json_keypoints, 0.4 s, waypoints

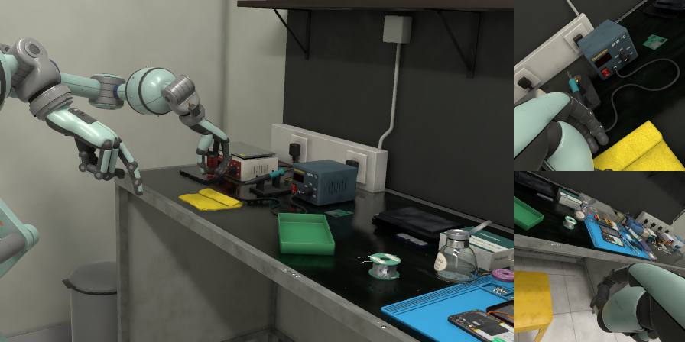R 488 -187 192, 1 0 -100, 100 9 1, 0, tips 33 78 94, 29 109 121, 5 40 64, -10 38 59. L 506 427 88, -6 -5 -100, -69 -72 8, 29, tips 15 -25 124, 24 -70 125, 6 -69 125, -10 -40 66. Camera 911 -1066 460, -18 95 -23, 98 20 4
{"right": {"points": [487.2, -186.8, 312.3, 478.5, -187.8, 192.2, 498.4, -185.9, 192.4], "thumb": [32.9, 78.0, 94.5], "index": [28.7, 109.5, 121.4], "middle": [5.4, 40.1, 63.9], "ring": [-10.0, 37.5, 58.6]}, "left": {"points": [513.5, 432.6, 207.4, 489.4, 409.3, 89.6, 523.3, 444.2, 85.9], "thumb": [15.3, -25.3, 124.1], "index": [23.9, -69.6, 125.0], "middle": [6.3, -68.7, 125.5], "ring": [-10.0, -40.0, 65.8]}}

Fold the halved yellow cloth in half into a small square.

{"right": {"thumb": [32.9, 77.9, 94.4], "index": [28.9, 109.2, 121.7], "middle": [5.3, 39.9, 64.4], "ring": [-10.0, 37.7, 58.8]}, "left": {"points": [496.9, 411.8, 167.4, 485.8, 400.9, 47.3, 507.8, 425.2, 47.6], "thumb": [15.4, -35.5, 123.2], "index": [23.4, -60.8, 124.5], "middle": [6.3, -59.9, 124.5], "ring": [-10.0, -40.0, 65.9]}}
